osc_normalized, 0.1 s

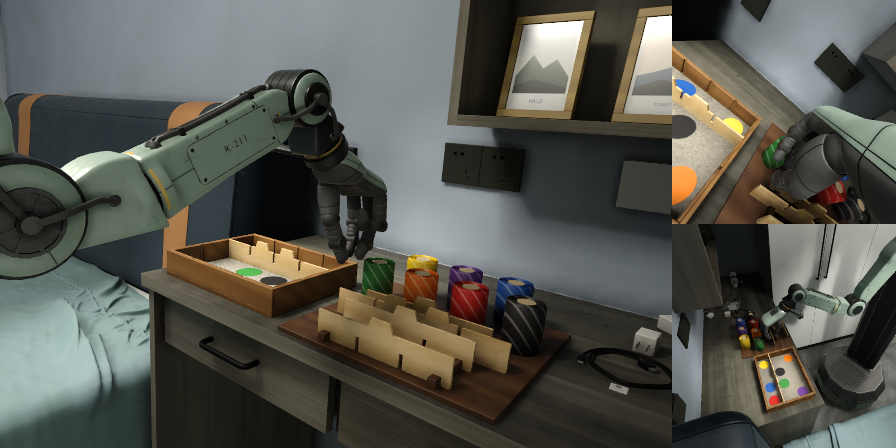R 648 -280 108, 2 -9 -100, 92 -38 6, 12, tips 19 41 149, 31 72 150, 8 72 150, -13 49 80. Camera -85 -465 311, 94 27 -21, 29 -96 6

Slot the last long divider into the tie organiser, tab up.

[-0.076, -0.125, -0.005, 0.029, -0.010, 0.001, 0.79, 0.000, 0.000, 0.000, 0.000, 0.000, 0.000, 0.000, 0.000, 0.000, 0.000, 0.000, 0.000]
